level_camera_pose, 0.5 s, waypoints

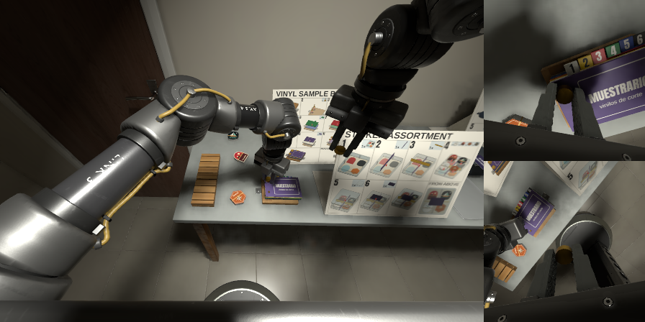R 220 290 282, 0 100 0, 77 0 -64, 21. L 100 565 390, 1 100 0, 81 -1 -58, 21. Base. Head 0 50. Camera 617, 0 77 64, 100 0 0
R555573321500600500577500436021 L525641347501600500581499442021 B500500500 E500500

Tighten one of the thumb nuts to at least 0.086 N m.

R555573321500600500577500436000 L525641347500600500485500401000
